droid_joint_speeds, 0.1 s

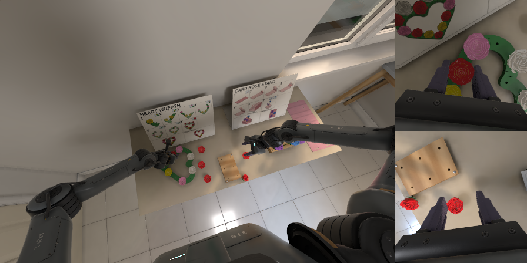R joints 74 74 -123 111 -32 -6 -140, 317 -344 107, 7 29 -95, 97 -24 0, 57. L joints 52 32 -100 92 -34 -34 -91, 424 85 39, 27 -22 -94, -64 -77 0, 44. Torso joints 586. Base. Camera 214 -16 893, 35 -10 -93, -28 -96 0

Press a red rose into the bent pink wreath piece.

[0.00, 0.00, 0.00, 0.00, 0.00, 0.00, 0.00, 0.40, -0.03, -0.03, -0.03, -0.08, 0.07, 0.02, -0.05, 0.63, 0.000, 0.000, 0.000, 0.00]
